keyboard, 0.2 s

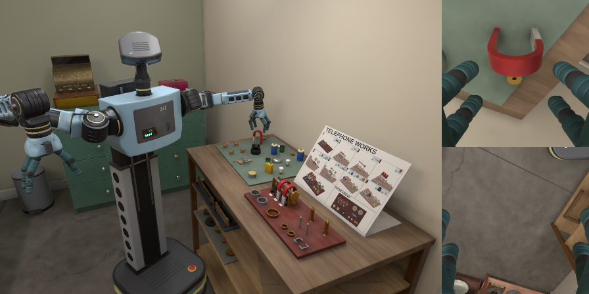R -485 423 735, 0 100 1, 68 -1 74, 112, tips 19 -66 131, 19 66 131, -19 66 131, -19 -66 131. L 229 631 1674, 10 99 13, -78 0 62, 65, tips 19 41 131, 19 -40 132, -19 -41 131, -19 41 131. Base. Camera 735, 0 41 91, 100 1 0

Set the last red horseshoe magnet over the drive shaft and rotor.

L> f12
